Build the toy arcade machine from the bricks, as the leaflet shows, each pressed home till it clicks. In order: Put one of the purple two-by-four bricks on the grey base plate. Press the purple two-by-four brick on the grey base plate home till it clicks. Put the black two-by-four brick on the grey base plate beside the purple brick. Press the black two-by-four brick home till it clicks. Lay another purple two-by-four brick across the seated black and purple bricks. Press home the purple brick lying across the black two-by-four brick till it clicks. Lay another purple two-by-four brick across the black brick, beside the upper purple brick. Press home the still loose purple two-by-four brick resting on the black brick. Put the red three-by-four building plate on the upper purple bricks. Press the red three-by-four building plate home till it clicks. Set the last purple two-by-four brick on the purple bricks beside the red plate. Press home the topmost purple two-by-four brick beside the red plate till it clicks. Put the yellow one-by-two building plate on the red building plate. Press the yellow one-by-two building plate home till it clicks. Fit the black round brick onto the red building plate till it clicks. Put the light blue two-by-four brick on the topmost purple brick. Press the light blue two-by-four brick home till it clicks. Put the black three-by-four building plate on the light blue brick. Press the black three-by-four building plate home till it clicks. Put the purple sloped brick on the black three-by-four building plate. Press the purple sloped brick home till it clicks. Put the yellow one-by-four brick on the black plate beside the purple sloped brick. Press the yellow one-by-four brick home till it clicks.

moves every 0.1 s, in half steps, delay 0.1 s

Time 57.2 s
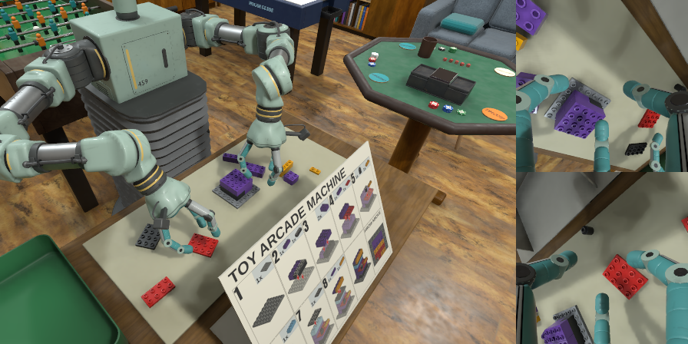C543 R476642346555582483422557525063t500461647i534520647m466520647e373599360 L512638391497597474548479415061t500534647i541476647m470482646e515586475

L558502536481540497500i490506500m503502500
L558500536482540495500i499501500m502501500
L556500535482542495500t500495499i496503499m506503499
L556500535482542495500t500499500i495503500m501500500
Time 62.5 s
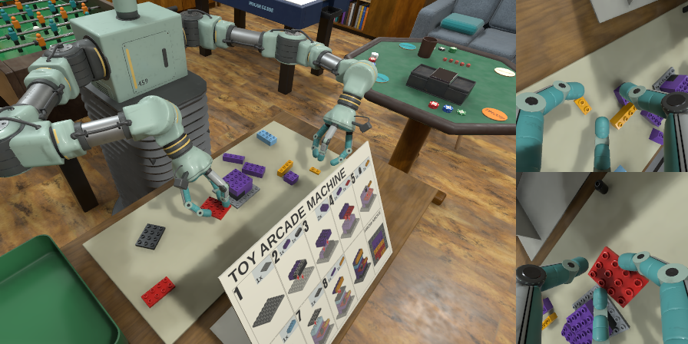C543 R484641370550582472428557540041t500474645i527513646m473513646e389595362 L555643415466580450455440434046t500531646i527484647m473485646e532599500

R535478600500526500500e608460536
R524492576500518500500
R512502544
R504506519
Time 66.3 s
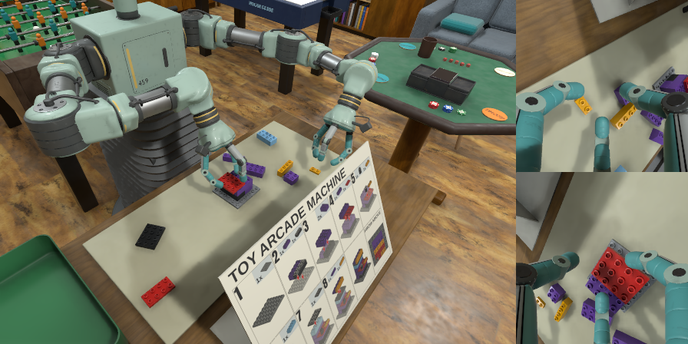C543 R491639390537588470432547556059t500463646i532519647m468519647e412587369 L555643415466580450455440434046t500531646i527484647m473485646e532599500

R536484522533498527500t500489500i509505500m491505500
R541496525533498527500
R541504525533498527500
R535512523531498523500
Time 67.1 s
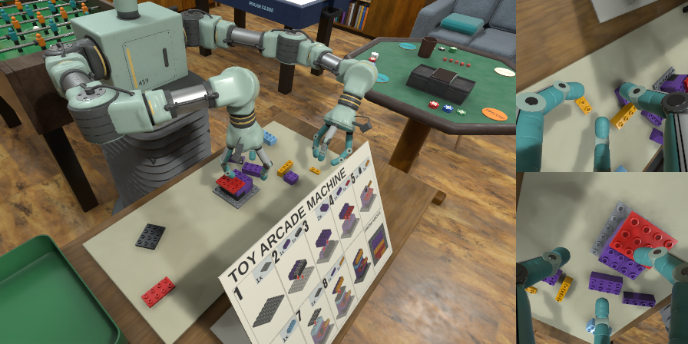C543 R501641397511599503423506564079t500452646i541524647m459524647e427589378 L555643415466580450455440434046t500531646i527484647m473485646e532599500

R503530502
R505534503
R507544504
R508548503
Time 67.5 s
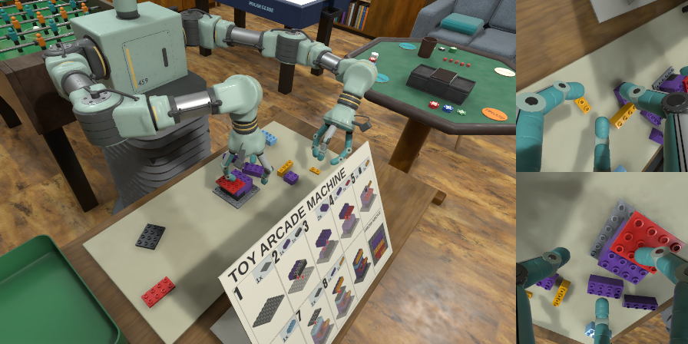C543 R502644397509600503423505564080t500452646i543524645m459524647e429590379 L554642415466580450455440434046t500531646i527484647m473485646e532599500

Ri498500503
hold
Ri496499505
Ri495499506
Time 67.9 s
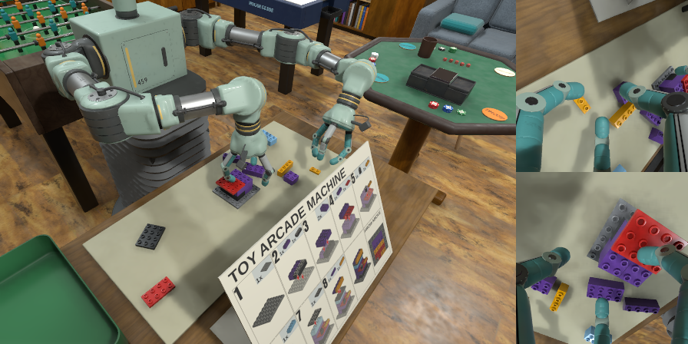C543 R502645398506600502423504564082t500452646i545525643m459524647e431590380 L554642415466580450455440434046t500531646i527484647m473485646e531600500

Ri495498507
R500530500i494498507
R496516499
R492502497i493498505
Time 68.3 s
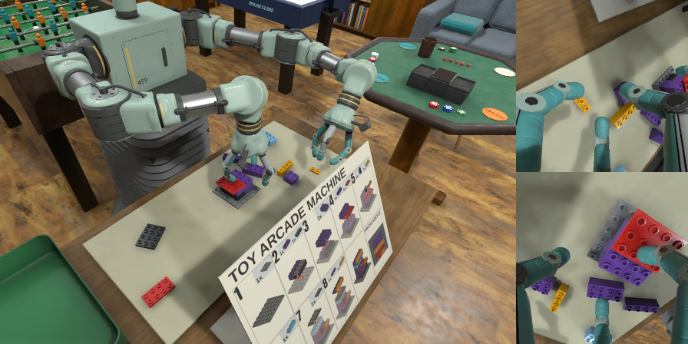C543 R502644397506600501423503564081t500452646i544525646m459524647e431589381 L554643415466580450455440434046t500531646i527484647m473485646e531600500

R491488496i494498504
R491476499505496489500i495498503
R493462503503488488500
R496456507502478487500i499499499
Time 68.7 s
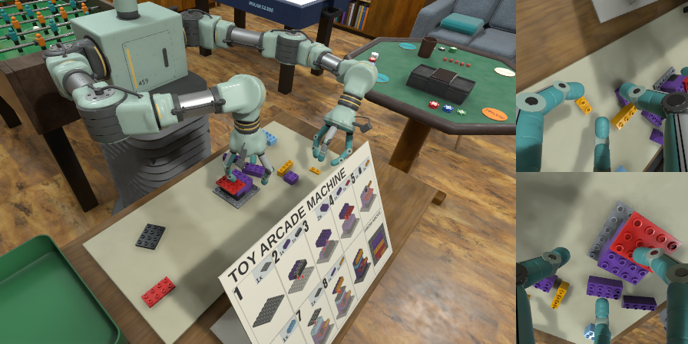C543 R502643397507600503423504563078t500452646i540524650m459524647e429588379 L555643415466580451455440434046t500531646i527484647m473485646e531599500

R498462511503468485500i502501497
R503476514503462485500t500496500i507503497m496502500
R504486515503458485500
R505490518501456484500i505502499
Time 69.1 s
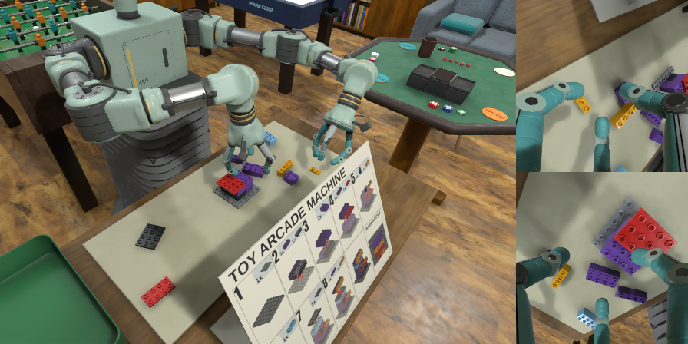C543 R502636399516599507412510547082t500450646i542524648m457525647e425587377 L555642415466580450455440434046t500531646i527484647m473485646e532599501

R505492518501456484500i502501499
R504492519502456482500
R504494519501456484500
R506496521503456485500
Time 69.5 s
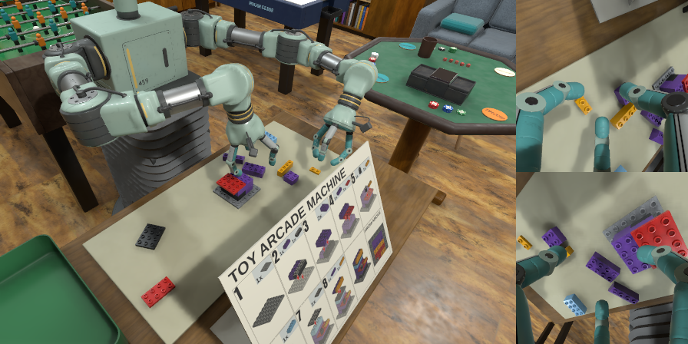C543 R504635402522597512405518525087t500448646i545526647m455526647e423588375 L555643415466580450455440434046t500531646i527484647m473485646e532599500

R507498519503456485500
R507496519503456485500
R507496519502456482500
R506496521501456484500
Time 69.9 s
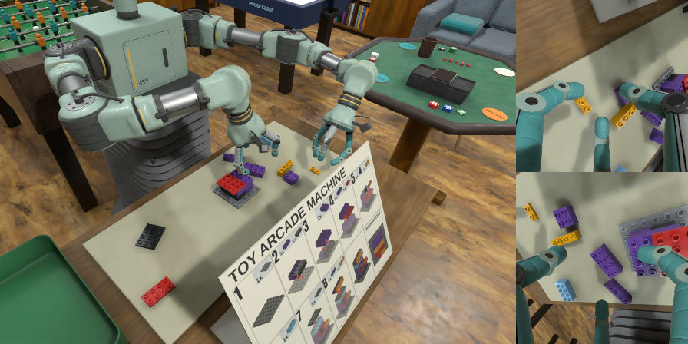C543 R505635406526594521404528496087t500448646i545526647m455526647e422591374 L555643415466580450455440434046t500531646i527484647m473485646e532599500

R506498521501456484500
R507498519503456485500
R507498519503456485500
R507498519503456485500
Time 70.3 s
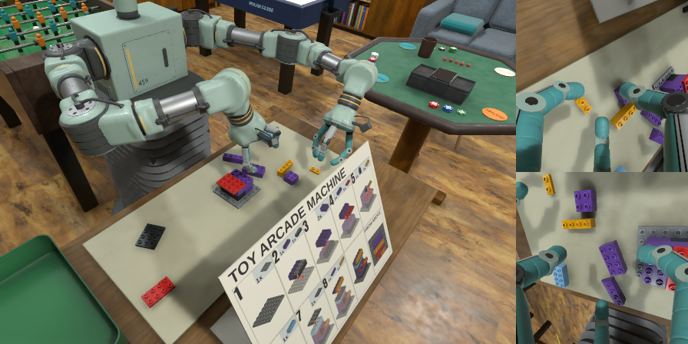C543 R507635409528591530412537471087t500448646i545526647m455526647e423593374 L555643415466580450455440434046t500531646i527484647m473485646e532599500

R507498519501456484500
R507498519501456484500
R507498519501456484500
R507500519503456485500
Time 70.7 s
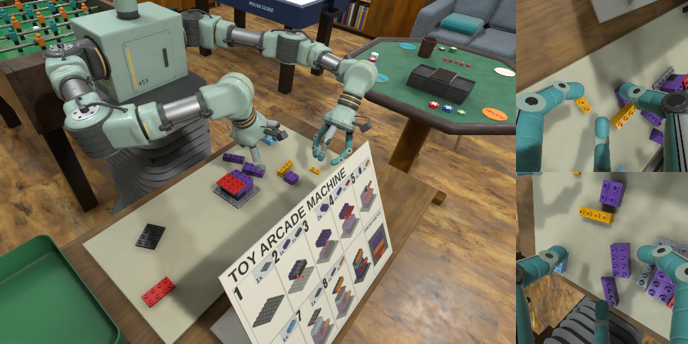C543 R508635413527588538426545449087t500448646i545526647m455526647e424595375 L555643415466580450455440434046t500531646i527484647m473485646e532599500

R507502519504456483500
R507506519504456483500
R506510516501456484500
R503512514501458484500
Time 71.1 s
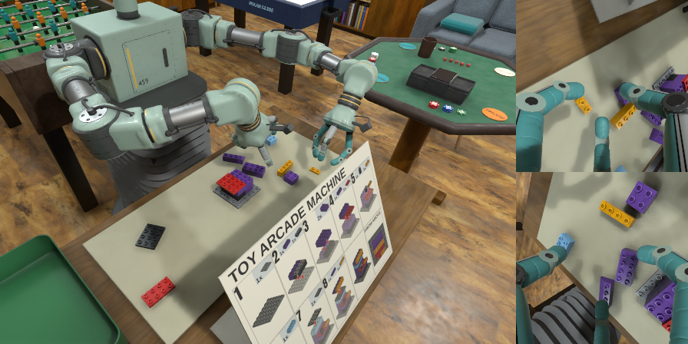C543 R510636416524585547447552433087t500448646i545526647m455526647e427597377 L555643415466580450455440434046t500531646i527484647m473485646e532599500

R502514508501458484500
R499518504502464487500
R499522502501472491500
R497520501501484496500
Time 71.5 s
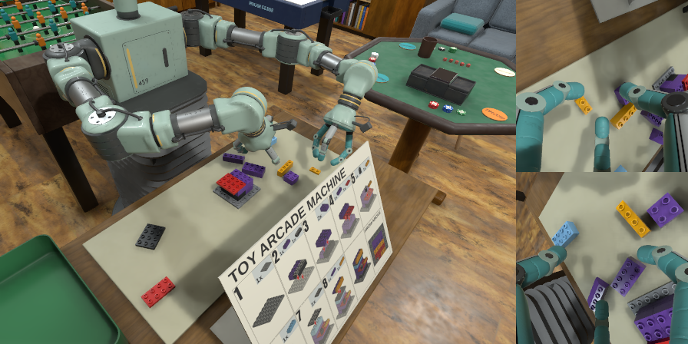C543 R511638417520583553468556424087t500448646i545526647m455526647e429599378 L555643415466580450455440434046t500531646i527484647m473485646e532599500

hold
hold
hold
R484518506
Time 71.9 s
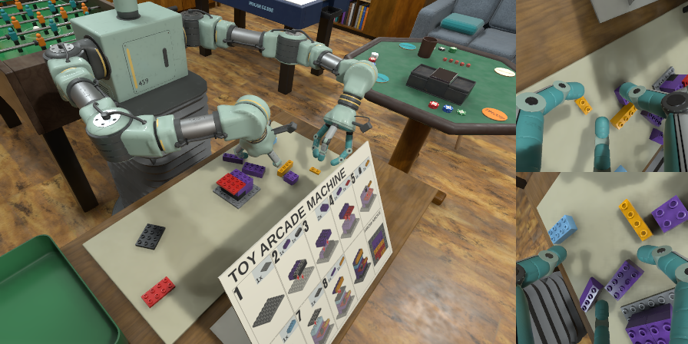C543 R511641417518582554474557422087t500448646i545526647m455526647e430600379 L555643415466580450455440434046t500531646i527484647m473485646e532599501

R472538510
R469552511
R477550506501502498500t500504500i496498500m504498500
R486540503t500505500
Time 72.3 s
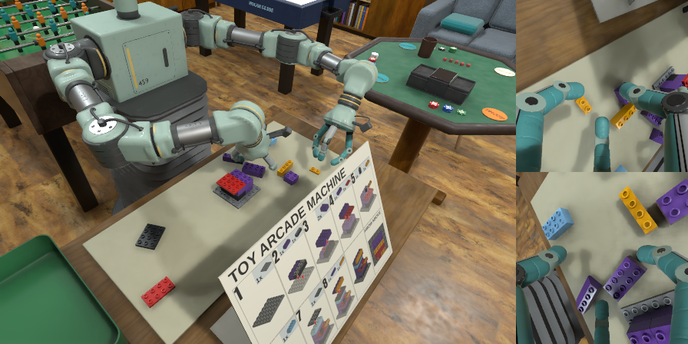C543 R507647419518582554474557422087t500448646i545526647m455526647e427604377 L555643415466580450455440434046t500531646i527484647m473485646e532599501

R492530502t500505500i496498500m504497500
R496518502t500505500i496498500m504497500
R498510503t500502500m503498500
Rt500505499i493496499m506497499
